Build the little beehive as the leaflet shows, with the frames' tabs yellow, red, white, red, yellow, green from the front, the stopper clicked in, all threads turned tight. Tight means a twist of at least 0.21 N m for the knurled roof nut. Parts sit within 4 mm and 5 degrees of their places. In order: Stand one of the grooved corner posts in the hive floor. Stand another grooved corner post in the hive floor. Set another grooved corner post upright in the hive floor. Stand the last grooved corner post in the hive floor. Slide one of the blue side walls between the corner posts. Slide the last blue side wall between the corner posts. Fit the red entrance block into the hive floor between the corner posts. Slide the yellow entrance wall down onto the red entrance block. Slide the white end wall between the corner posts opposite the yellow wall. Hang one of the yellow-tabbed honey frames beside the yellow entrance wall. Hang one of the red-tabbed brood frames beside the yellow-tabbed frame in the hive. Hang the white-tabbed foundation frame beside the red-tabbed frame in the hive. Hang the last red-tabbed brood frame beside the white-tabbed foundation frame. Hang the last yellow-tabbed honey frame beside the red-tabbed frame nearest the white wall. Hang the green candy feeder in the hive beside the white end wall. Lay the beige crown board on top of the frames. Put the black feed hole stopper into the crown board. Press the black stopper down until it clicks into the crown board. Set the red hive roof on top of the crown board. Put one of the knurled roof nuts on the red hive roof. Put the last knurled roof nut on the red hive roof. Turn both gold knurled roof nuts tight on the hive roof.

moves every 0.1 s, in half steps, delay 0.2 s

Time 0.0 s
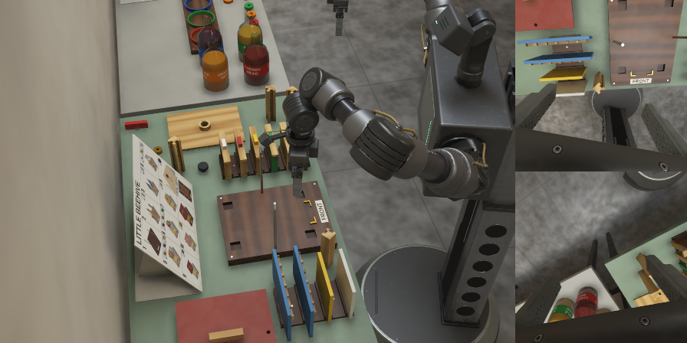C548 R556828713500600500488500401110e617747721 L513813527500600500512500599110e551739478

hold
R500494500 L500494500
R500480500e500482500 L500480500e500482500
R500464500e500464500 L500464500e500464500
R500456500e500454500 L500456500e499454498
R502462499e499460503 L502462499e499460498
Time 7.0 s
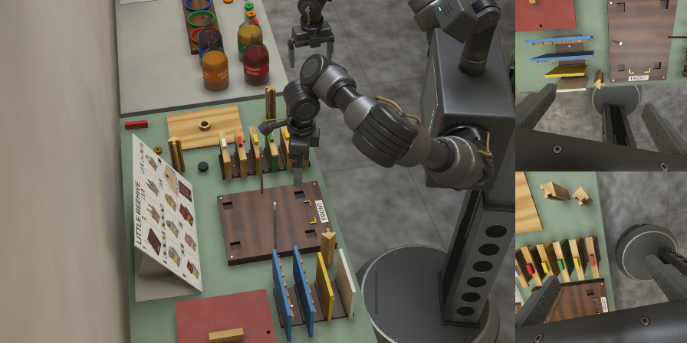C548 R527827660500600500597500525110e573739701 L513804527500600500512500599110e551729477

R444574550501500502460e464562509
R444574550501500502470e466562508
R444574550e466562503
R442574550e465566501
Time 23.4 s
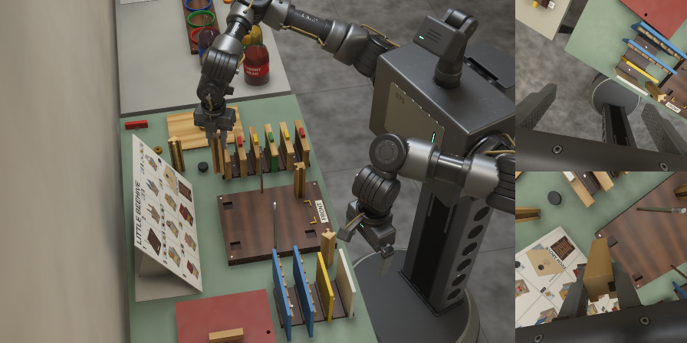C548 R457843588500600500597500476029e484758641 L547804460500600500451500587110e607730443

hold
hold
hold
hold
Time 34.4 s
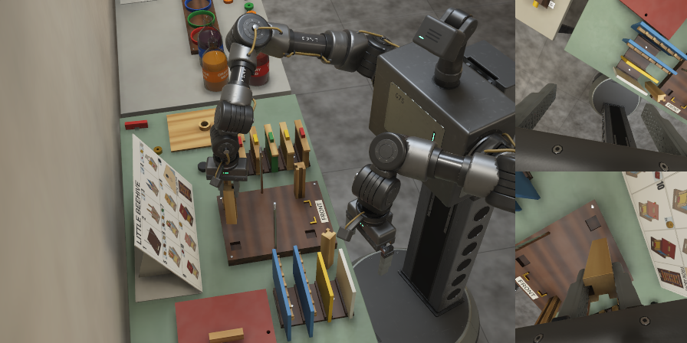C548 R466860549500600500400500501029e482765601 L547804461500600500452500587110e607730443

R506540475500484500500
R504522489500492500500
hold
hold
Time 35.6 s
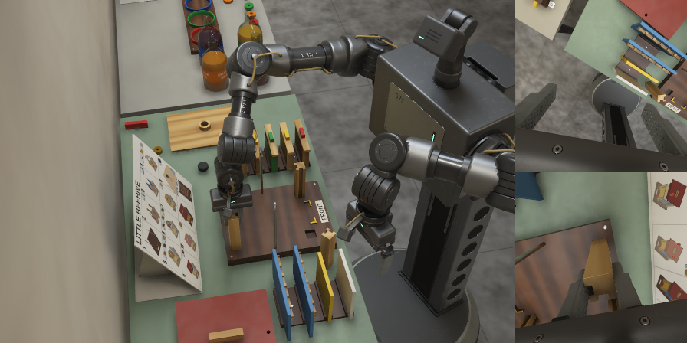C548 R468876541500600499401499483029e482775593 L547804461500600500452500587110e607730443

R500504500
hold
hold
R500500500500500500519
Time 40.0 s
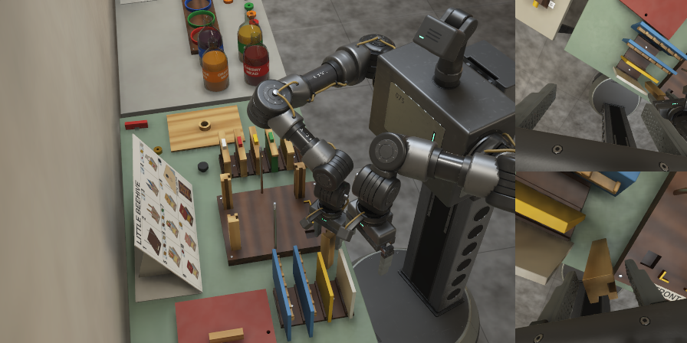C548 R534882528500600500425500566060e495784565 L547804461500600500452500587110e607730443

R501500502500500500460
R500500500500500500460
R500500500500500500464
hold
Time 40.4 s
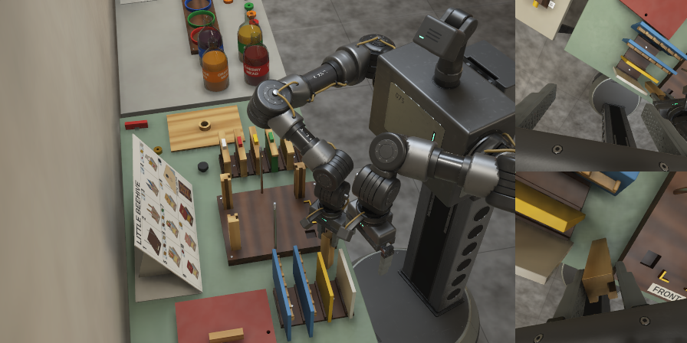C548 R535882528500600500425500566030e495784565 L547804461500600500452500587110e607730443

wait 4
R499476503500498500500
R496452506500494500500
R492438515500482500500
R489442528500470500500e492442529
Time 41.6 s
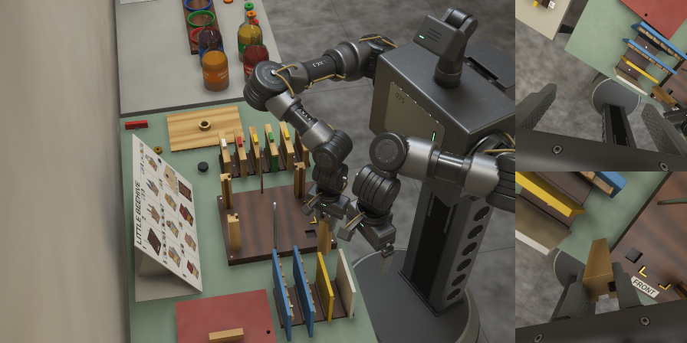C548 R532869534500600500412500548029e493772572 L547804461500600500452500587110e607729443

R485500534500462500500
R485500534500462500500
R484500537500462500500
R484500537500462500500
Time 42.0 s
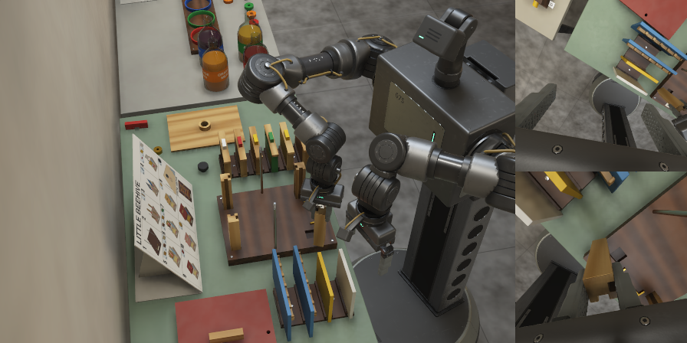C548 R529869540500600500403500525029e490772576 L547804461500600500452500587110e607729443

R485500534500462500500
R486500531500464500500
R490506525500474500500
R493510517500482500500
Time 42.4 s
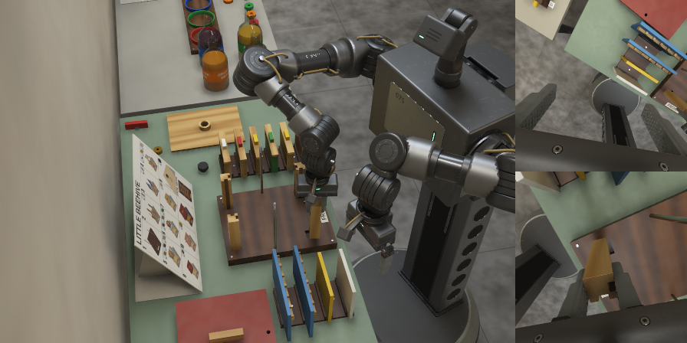C548 R526869548500600500400500495029e486771585 L547804461500600500452500587110e607729443

R497508508
R499502503
hold
hold
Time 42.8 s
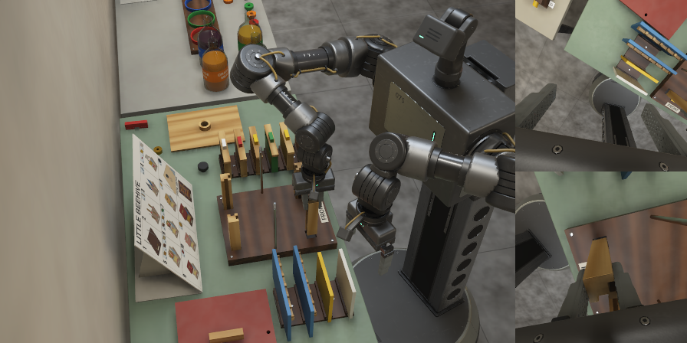C548 R524871551500600500401500484029e485773587 L547804461500600500452500587110e607729443

R500512500500498500500
R500522500501498502500
R500526500
R499522498
R500520500e500512496
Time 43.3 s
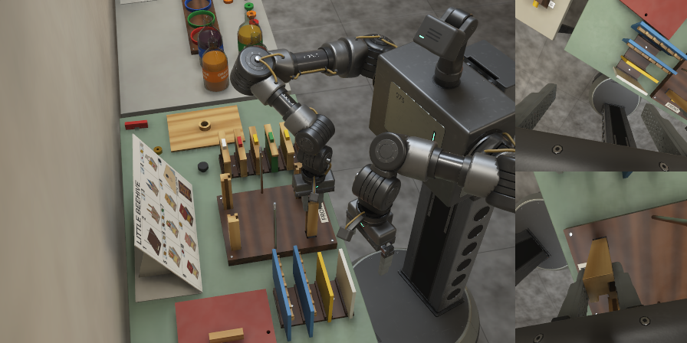C548 R524873551500600500402500483029e485775586 L547804461500600500452500587110e607729443

R500520500
R500512500
R500504500
hold
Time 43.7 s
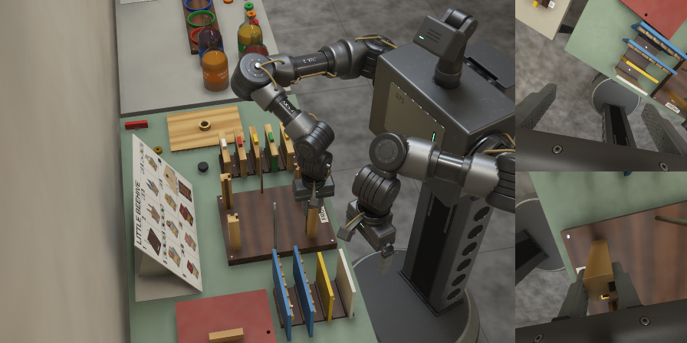C548 R524878551499600500402499483030e485778584 L547804461500600500452500587110e607730443

hold
R500502500500500500519
hold
hold
hold
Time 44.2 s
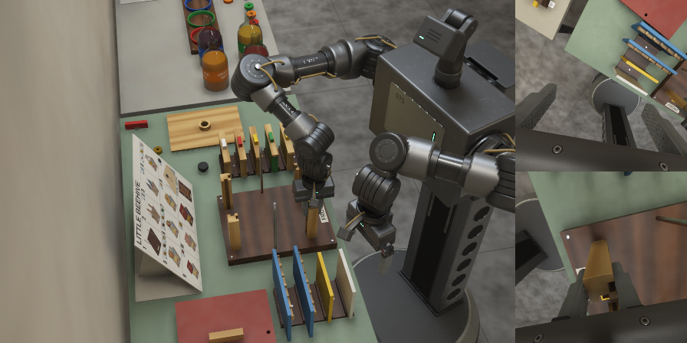C548 R524878551499600500402499483029e485778584 L547804461500600500452500587110e607730443

hold
hold
R501488502 L504500500500504500460
R500466500 L508502498500510500460e510494502
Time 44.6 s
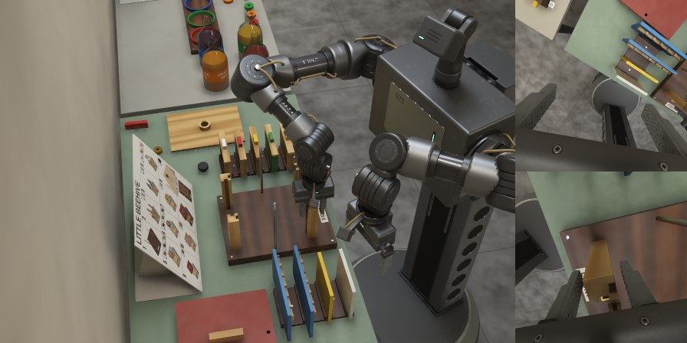C548 R524878551499600500401499483048e485779584 L547804461500600500452500587110e607730443

R499440494500500500492 L515504495500520500460e520488504
R497420486 L522504491500528500460e525486501
R493430463 L527504491500534500460e527494496
R485464429 L529504490500536500466
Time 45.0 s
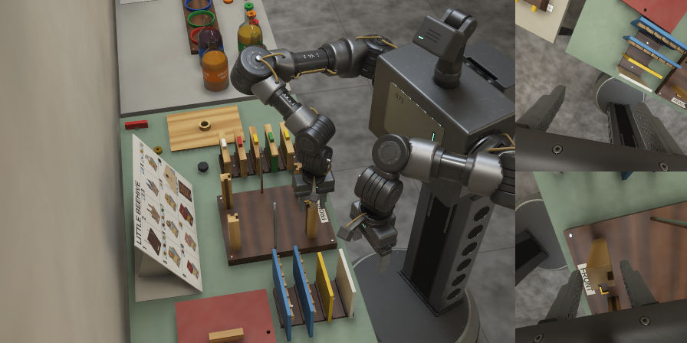C548 R524870550499600500402499483042e485773585 L549805460500600500461500592082e609728443

R479494403 L526506489500536500500
R475512394 L524508486500536500500
R475518394 L525508488500536500500
R477518398 L529506490500536500500
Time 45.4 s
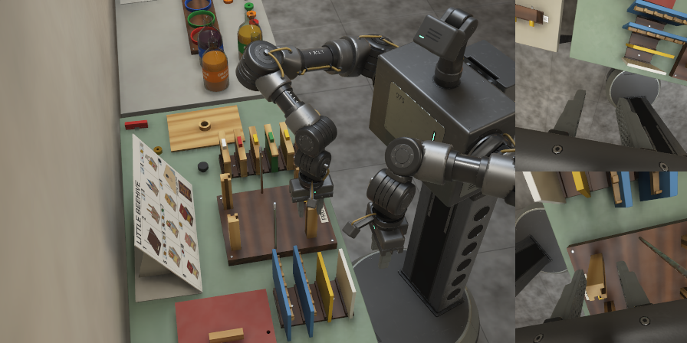C548 R520863532500600501401500483040e491767578 L555806458500600500488500599041e615728441

R478518400 L528504493500536500500
R479518403497500499500 L527504491500534500500
R482516413 L522504491499528498500e521498497
R485512434 L517504494499522498500
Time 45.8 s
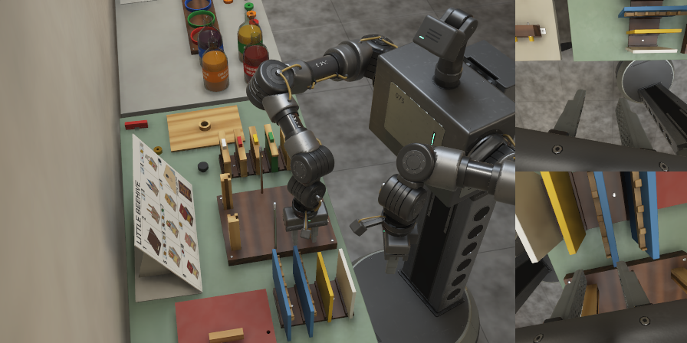C548 R516867514500600501401500483040e496771567 L560807456499600500511500599041e620730439

R490508461 L508502498500514500500
R495504485
hold
hold
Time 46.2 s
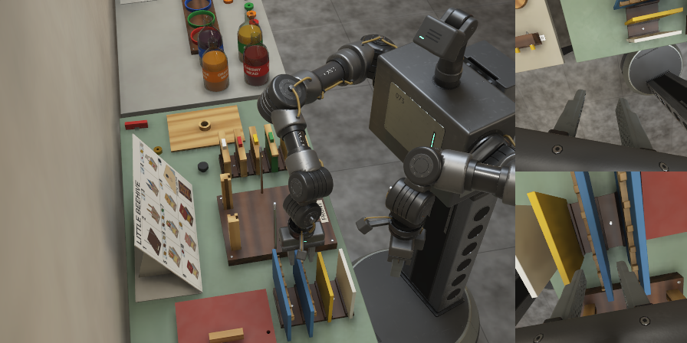C548 R514869502500600500401501483040e503775558 L563808455500600500525500597041e623730438

L500500500
R499510498
R499530498501502502500
R499542498
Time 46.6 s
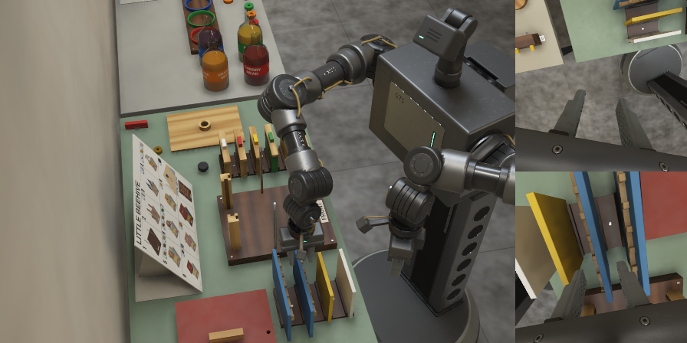C548 R514869502500600500401500483040e503775558 L563807455500600500525500597041e623730438

R502544499
R500534500
R500520500
R500508500
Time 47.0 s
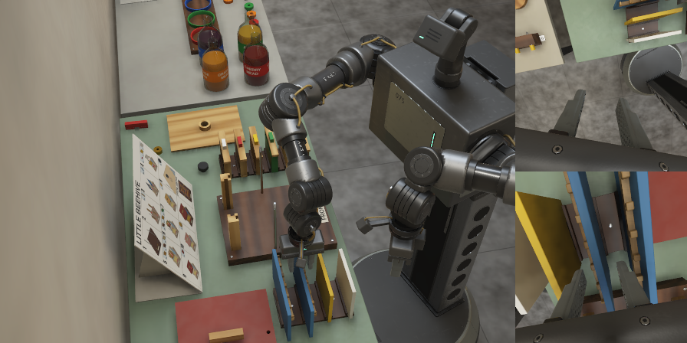C548 R514878502500600501401500484040e504781556 L563808455500600500524500597041e623730438

hold
hold
R500498500500500500460
hold
hold
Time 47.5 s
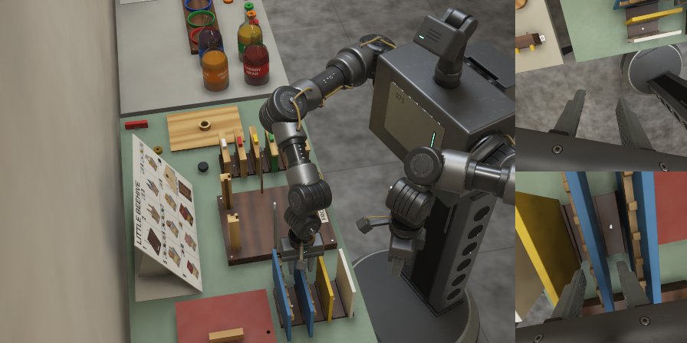C548 R514879501499600500401500484040e504782555 L563808455500600500524500597041e623730438

R501500502
hold
hold
hold
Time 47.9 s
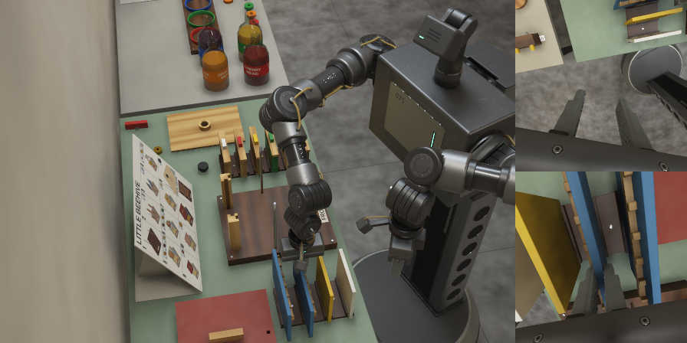C548 R514879502499600500401500484010e504782555 L563808455500600500524500597041e623730438

hold
R499476503500502500500
R502450508500504500500
R503422521497510499500e487438529
R510410538497518499500
R509400551500526500500
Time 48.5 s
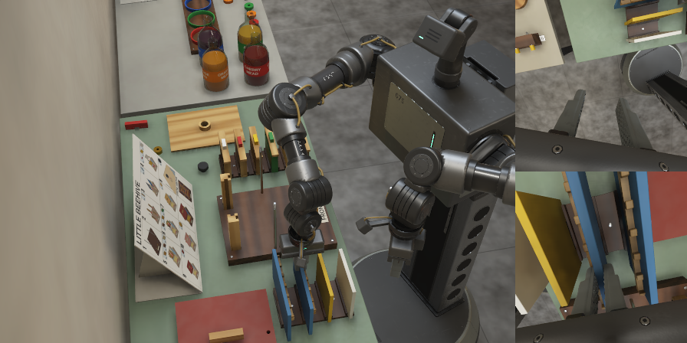C548 R514872503499600500401500486009e503775558 L563808455500600500524500597041e623730438

R511402559502530499500
R509402560500530500500e487418560
R510404562500530500500e493414563
R508404561502530499500e497420566
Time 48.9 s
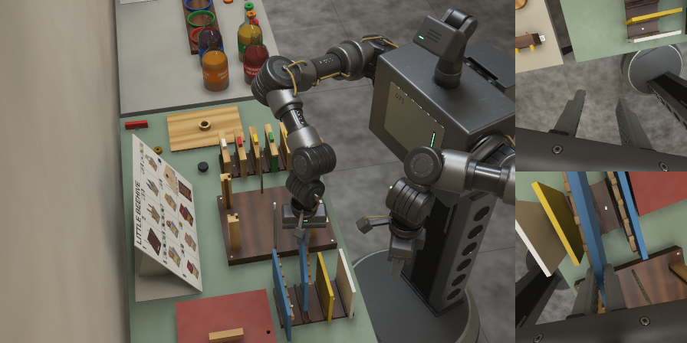C548 R516853513499600500400499504009e498760570 L563807455500600500524500597041e623730438

R507404564501532497500e506416571
R502404564499530498500e510418575
R500406564500532500500
R499416570500536500500
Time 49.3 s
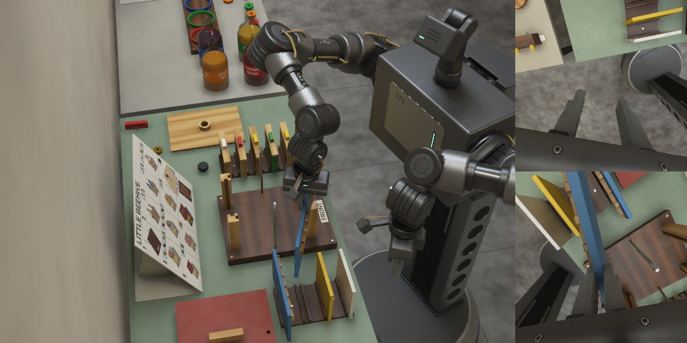C548 R517833525500600500403500525009e499743584 L563808455500600500524500597041e623730438

R494432574502538499500e510444584
R491458578502538499500e506458584
R490478576500540500500e495480580
R486496576499540498500e483500575
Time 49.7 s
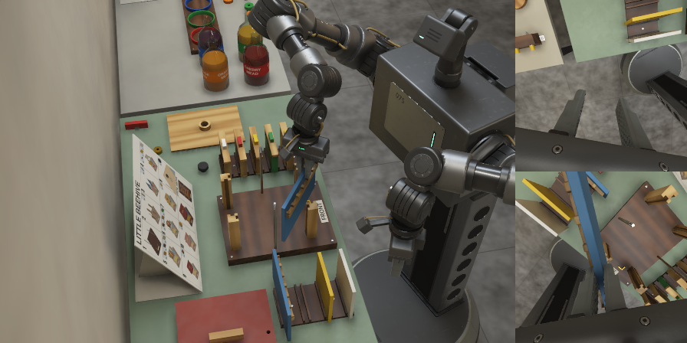C548 R517819538500600500411500546009e500735597 L563808455500600500524500597041e623730438

R481506574499540498500
R479516575500538500500
R476522574500538500500
R473530576502540499500
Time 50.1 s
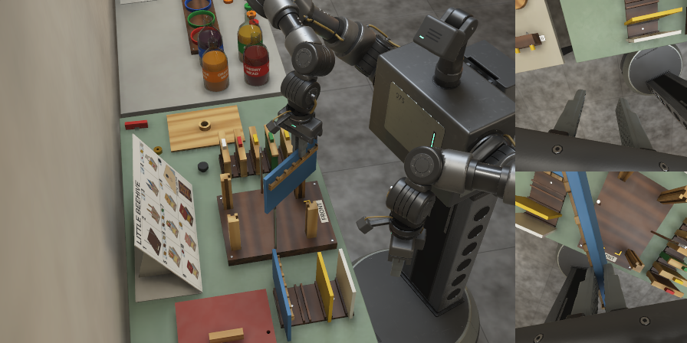C548 R513817555500600499430501571009e496734617 L563807455500600500524500597041e623730438

R472538574502540499500
R468542571500538500500e485532565
R463542569500538500500e495522567
R462540568500538500500e501516566
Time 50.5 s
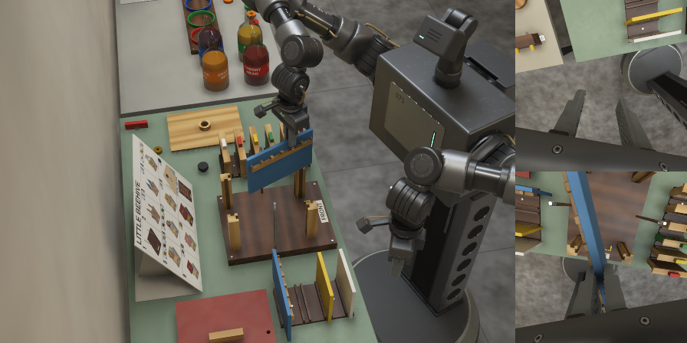C548 R508824571501600500453500588009e491741631 L563808455500600500524500597041e623730438

R464538562501536502500e498522559
R472532547501528502500e494526543
R479528530500518500500e494524528
R489516514500508500500e496514515
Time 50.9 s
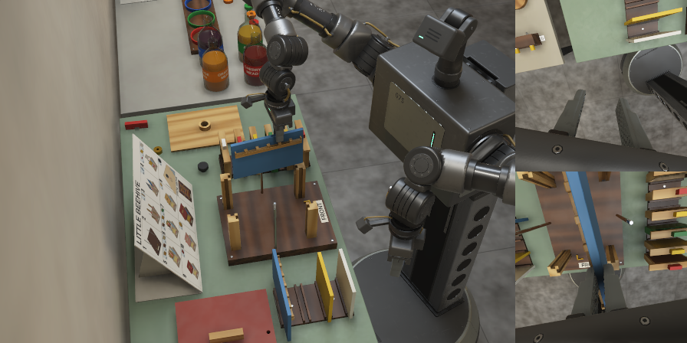C548 R500833584500600500477500597009e491746643 L563807455500600500524500597041e623730438

hold
hold
hold
hold
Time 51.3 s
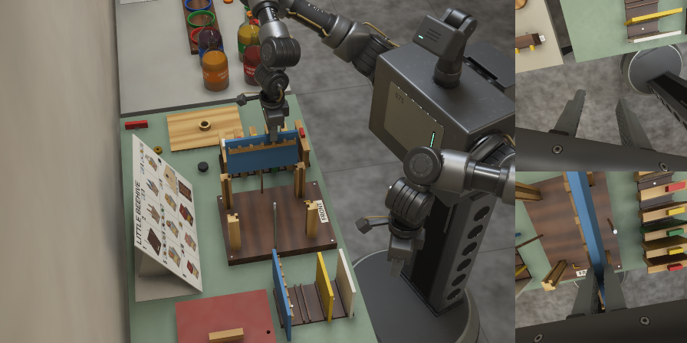C548 R498836587501600500483500599009e490748645 L563808455500600500524500597041e623730438

hold
R499512498
R499524498501502502500
R501530497
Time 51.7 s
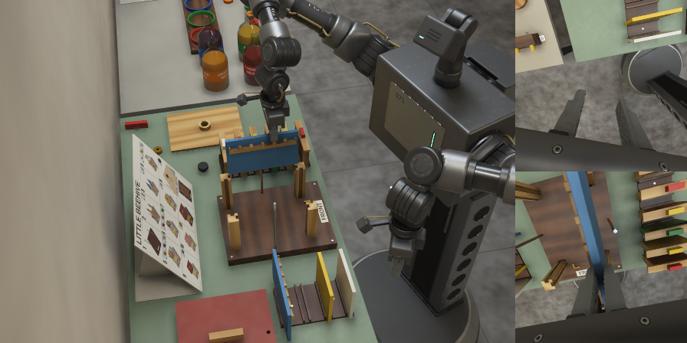C548 R498836587501600500483500599009e490747645 L563807455500600500524500597041e623730438

R502530499
R500542500
R498558501
R500572500
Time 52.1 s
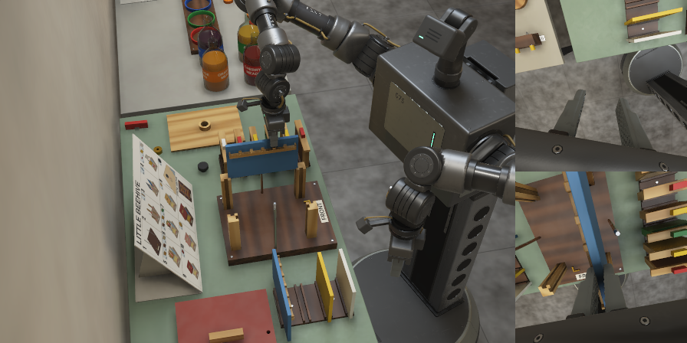C548 R498842586500600500484500599009e488751643 L563808455500600500524500597041e623730438

R500582500e475552477
R500586500e476554474
R500582500
R501564502500500500500
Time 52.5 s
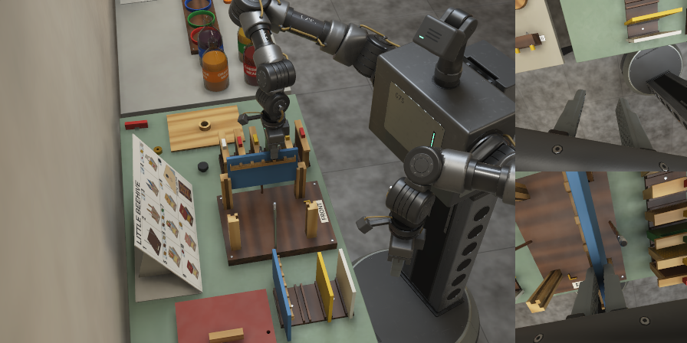C548 R498858587500600500484500599009e481763638 L563808455500600500524500597041e623730438

R501548502
R502532499
R502522499
R500510500
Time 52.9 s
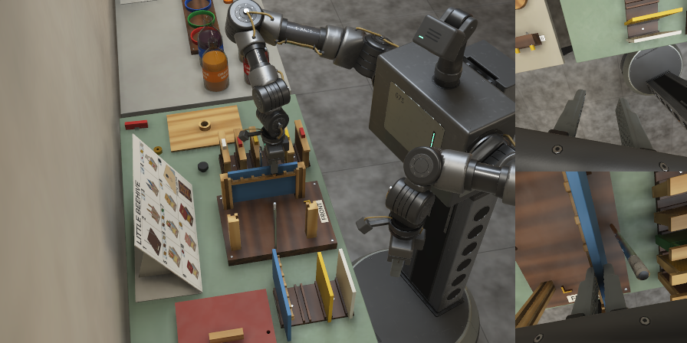C548 R498870587500600501483499599009e479771636 L563808455500600500524500597041e623730438

hold
hold
R500502500500500500519
hold
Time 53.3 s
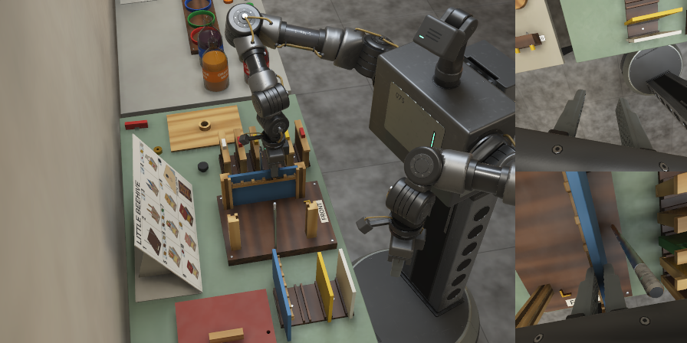C548 R498873587500600501484500599009e478773635 L563808455500600500524500597041e623730438

hold
hold
R500496500
R501474502
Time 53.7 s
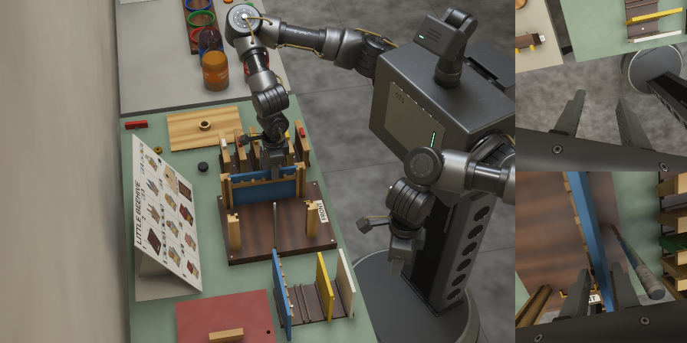C548 R498874586500600501484499599028e478773635 L563808455500600500524500597041e623730438

R501448502
R500418500
R500398500500502500517e529422524
R496390502500510500500e536418527
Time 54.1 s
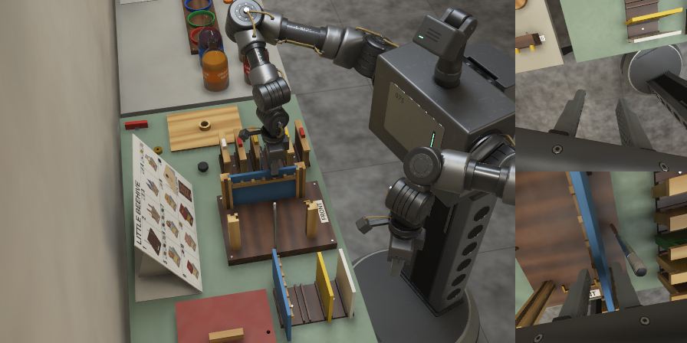C548 R498867587500600500484500599028e479770636 L563808455500600500524500597041e623730438

R493400504500520500500e536430532
R489426505500530500500
R485456505502538499500
R483474506502540499500
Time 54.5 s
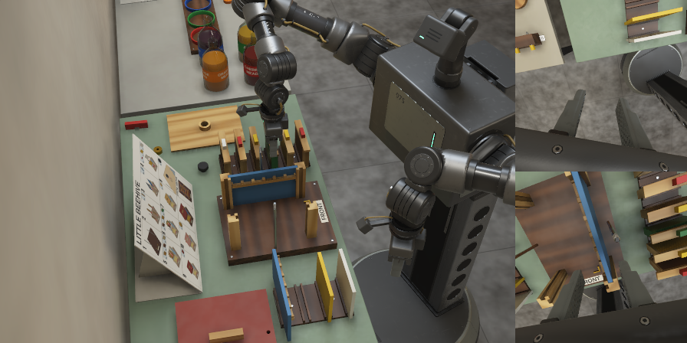C548 R497845587500600500493500600045e486754642 L563808455500600500524500597041e623730438

R483478506500542500500
R483478506500540500500
R483476506500540500500
R483476506500540500500
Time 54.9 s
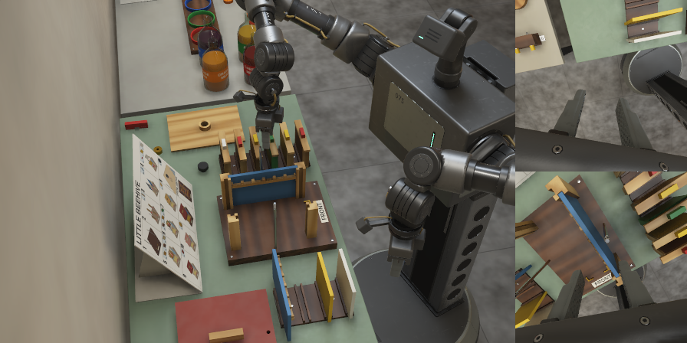C548 R493839588500600500525500597045e489750647 L563808455500600500524500597041e623730438

R485478505500542500500e510486511
R485478505500540500500
R486480507500538500500
R489482505500530500500
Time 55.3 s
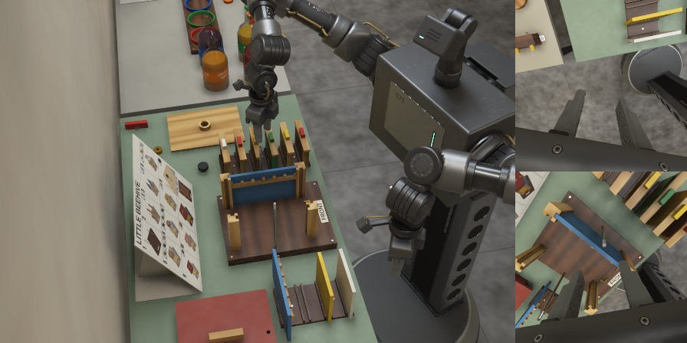C548 R490834590500600500552500585045e491748649 L563807455500600500524500597041e623730438

R491488504500522500500
hold
R498498501501504502500
hold
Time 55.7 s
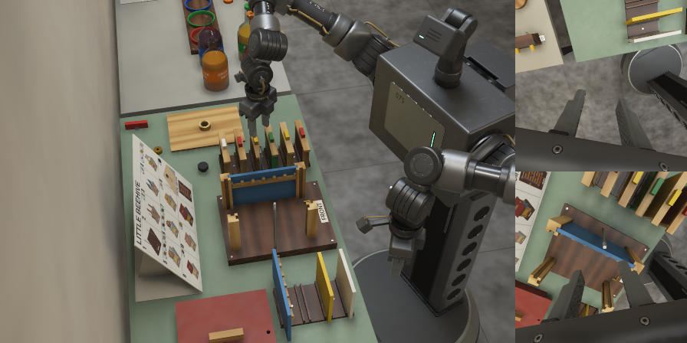C548 R488831590500600500565500576045e492748650 L563808455500600500524500597041e623730438

hold
B500500499
R500500500 B496500492
B490500480
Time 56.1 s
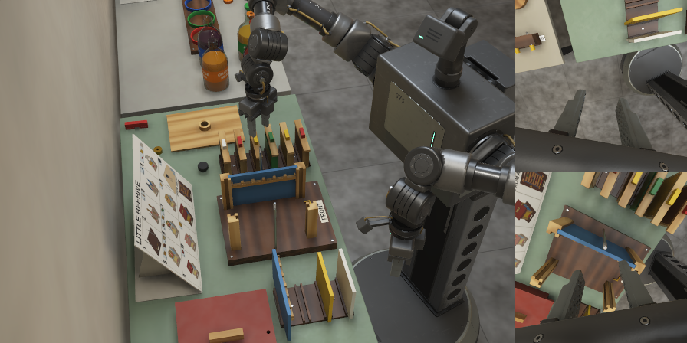C548 R488831590500600500566500575045e492747650 L563808455500600500524500597041e623730438

B482501464
R505498506 L504496507 B475501449
R504498509 B469502438
B466502430
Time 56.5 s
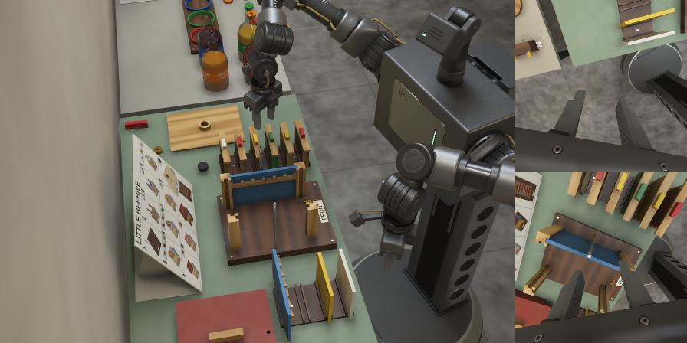C548 R495831604500600501572500569045e505747664 L558808463500600500533500594041e617730441

L501498502 B464503425
R502500499 B462503424
B462503426
B465502432
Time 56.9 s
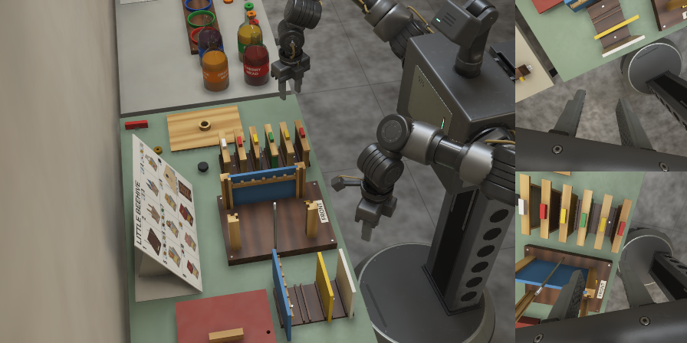C548 R515831632500600500584500555045e530747685 L550807481500600500550500587041e606730447

R502498499 B469502439
B475501449
R496500495 B481501462
L496504495 B488501477
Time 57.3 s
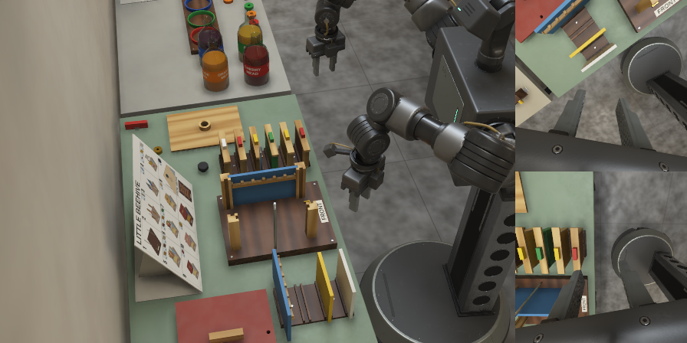C548 R542831657500600500593500538045e568747706 L547807502499600500565501576041e594730458

R496500495 B497500490
R496500495 L500502496 B510500489
B525500475
R492504502 L489504501 B539499458
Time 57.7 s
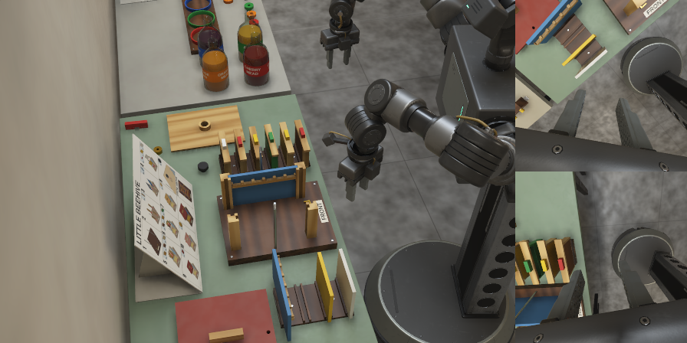C548 R550831663499600500595501532045e582747712 L546807508499600500570501571041e588730463

B551498444
L489502510 B559497437
B562497434
B559497437
